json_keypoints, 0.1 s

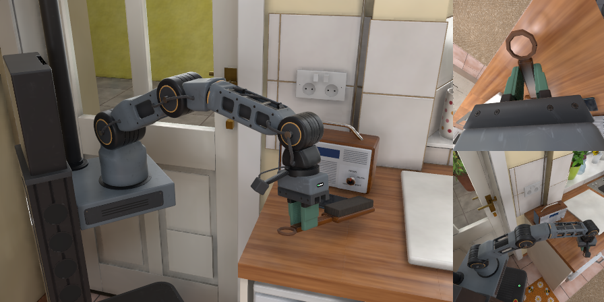R 264 -615 81, -4 -20 -98, -16 97 -20, 21. Camera -260 -1267 602, 43 81 -40, 88 -47 -1
{"arm": {"points": [268.4, -590.4, 198.0, 266.8, -635.1, 84.7, 260.4, -595.0, 76.6]}}

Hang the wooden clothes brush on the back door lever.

{"arm": {"points": [261.4, -555.7, 221.5, 248.8, -586.8, 105.8, 243.0, -567.9, 103.1]}}
